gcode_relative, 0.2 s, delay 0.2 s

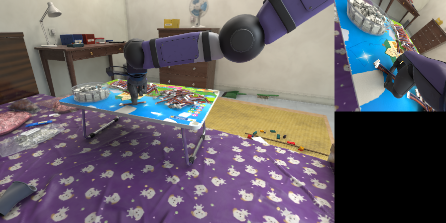R 649 -86 220, -4 2 -100, 60 -80 -4, 0, tips 18 36 104, 19 58 104, 7 33 70, -8 29 64, -17 31 56. Base. Camera 251 506 494, 37 -84 -40, -92 -40 -1

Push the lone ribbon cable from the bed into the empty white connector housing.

G91 G1 X0.9 Y-0.7 Z-0.7 A0.0 B0.0 C0.0 S0.4
